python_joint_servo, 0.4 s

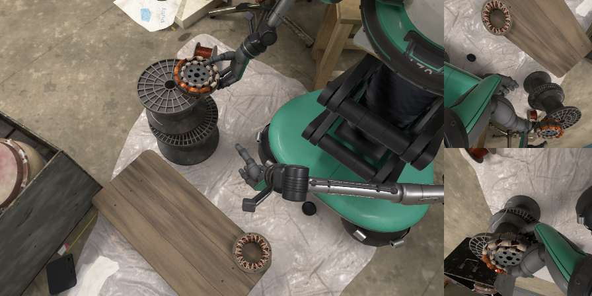R joints -43 19 13 96 70 17 157, 169 -496 352, 84 -53 -14, -12 7 -99, 68, tips 15 5 124, 21 88 125, 4 89 125, -12 89 122, -27 90 109. L joints 33 4 -55 89 35 -66 123, 356 -199 404, -23 -92 -30, -9 -29 95, 84, tips 15 2 124, 21 -96 126, 4 -97 125, -12 -97 122, -28 -98 106. Torso joints 21. Camera 630 -3 1181, -31 -30 -90, -67 74 -2
right.servo_j([-0.743, 0.328, 0.222, 1.683, 1.226, 0.289, 2.741])
right.gripper.move(0.068)
right.move_thumb(0.015, 0.005, 0.124)
right.move_index(0.021, 0.088, 0.125)
right.move_middle(0.004, 0.089, 0.125)
right.move_ring(-0.012, 0.089, 0.122)
right.move_little(-0.027, 0.090, 0.109)
left.servo_j([0.581, 0.076, -0.958, 1.559, 0.602, -1.153, 2.155])
left.gripper.move(0.084)
left.move_thumb(0.015, 0.002, 0.124)
left.move_index(0.021, -0.096, 0.126)
left.move_middle(0.004, -0.097, 0.125)
left.move_ring(-0.012, -0.097, 0.122)
left.move_little(-0.028, -0.098, 0.106)
torso.move(0.021)

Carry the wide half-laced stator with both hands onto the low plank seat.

right.servo_j([-0.730, 0.360, 0.195, 1.657, 1.207, 0.344, 2.780])
right.move_thumb(0.015, 0.006, 0.124)
right.move_index(0.021, 0.087, 0.125)
right.move_middle(0.004, 0.088, 0.125)
right.move_ring(-0.013, 0.089, 0.122)
left.servo_j([0.604, 0.068, -1.006, 1.489, 0.659, -1.039, 2.193])
left.move_index(0.021, -0.096, 0.125)
